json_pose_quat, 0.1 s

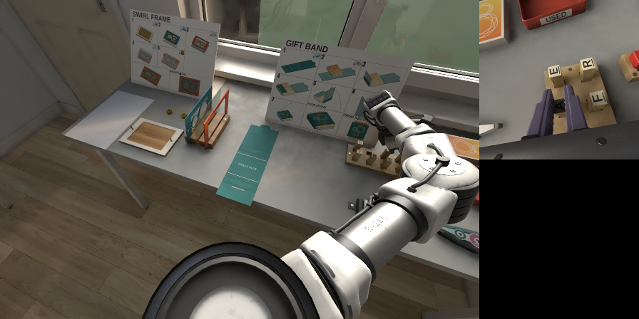R 644 -595 55, -32 -64 -70, -90 45 1, 15. Base. Camera 244 -7 616, 61 -6 -79, -9 -100 0
{"arm": {"position": [0.644, -0.595, 0.055], "rotation": [0.331, 0.487, -0.783, 0.200], "gripper": 0.015}, "base": [0.000, 0.000, 0.000]}

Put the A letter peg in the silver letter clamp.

{"arm": {"position": [0.644, -0.595, 0.059], "gripper": 0.000}}
